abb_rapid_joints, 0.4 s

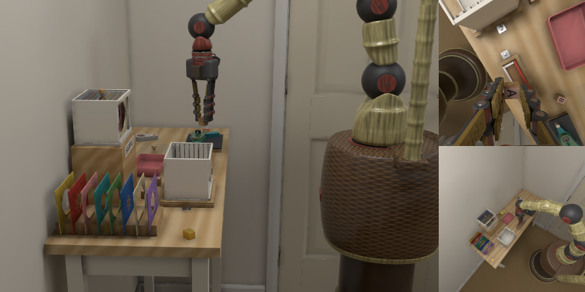R joints 1 10 26 92 1 52 -69, 583 -3 188, -2 1 -100, 93 -38 -2, 23. Torso joints 244. Camera 351 1686 594, 10 -95 -29, -99 -11 1
MoveAbsJ [0.7,9.8,26.3,92.4,0.6,52.4,-69.0], vmax, fine, tool0;
g_MoveTo 23.2;
Set_torso [244.2];

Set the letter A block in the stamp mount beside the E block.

MoveAbsJ [5.0,13.5,29.4,92.1,0.1,45.4,-91.3], vmax, fine, tool0;
g_MoveTo 17.4;
